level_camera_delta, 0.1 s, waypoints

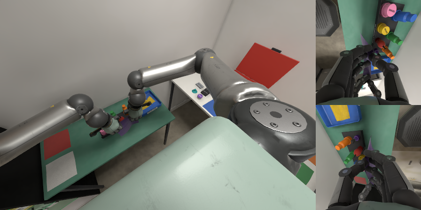R -150 606 342, -26 96 14, 50 26 -83, 0, tips 0 -8 145, 23 -1 145, 0 8 149, -23 -4 145. L -241 609 276, -3 96 29, -57 -25 78, 0, tips 0 8 145, 23 -1 145, 0 -9 148, -23 0 145. Base. Camera 808, 0 82 57, 100 0 0

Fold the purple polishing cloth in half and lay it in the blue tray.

R498499498501500501501t500510495i500500500m500489496r500500500 L498500497501500500500t500490496i500500500m500509497r500499500 B511477501
